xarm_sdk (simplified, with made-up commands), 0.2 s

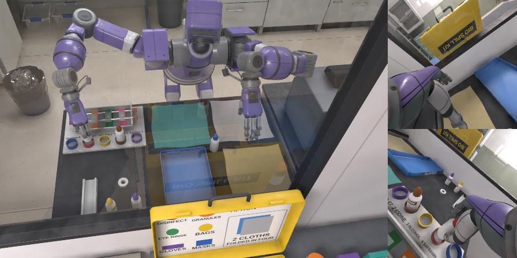R 374 -495 103, 3 0 -100, 97 26 3, 28, tips 16 23 125, 24 65 125, 6 66 126, -10 43 56. L 546 88 262, 0 0 -100, -100 0 0, 96, tips 15 12 123, 21 -106 124, 4 -106 125, -13 -107 122. Base. Camera 1295 -255 1169, -63 14 -76, 16 99 5
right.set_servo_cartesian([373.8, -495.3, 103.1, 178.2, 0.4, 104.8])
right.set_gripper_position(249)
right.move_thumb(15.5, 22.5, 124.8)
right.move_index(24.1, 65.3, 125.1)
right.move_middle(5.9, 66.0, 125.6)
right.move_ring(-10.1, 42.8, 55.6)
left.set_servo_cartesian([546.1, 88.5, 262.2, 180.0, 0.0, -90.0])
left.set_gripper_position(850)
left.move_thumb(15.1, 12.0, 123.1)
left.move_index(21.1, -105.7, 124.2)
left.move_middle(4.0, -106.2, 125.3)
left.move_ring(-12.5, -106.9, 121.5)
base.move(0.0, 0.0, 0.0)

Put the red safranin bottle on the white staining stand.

right.set_servo_cartesian([372.9, -495.7, 96.9, 178.3, 0.3, 104.8])
right.set_gripper_position(119)
right.move_thumb(16.7, 35.5, 121.6)
right.move_index(23.2, 60.1, 123.6)
right.move_middle(6.1, 59.9, 123.4)
right.move_ring(-10.0, 42.3, 55.7)
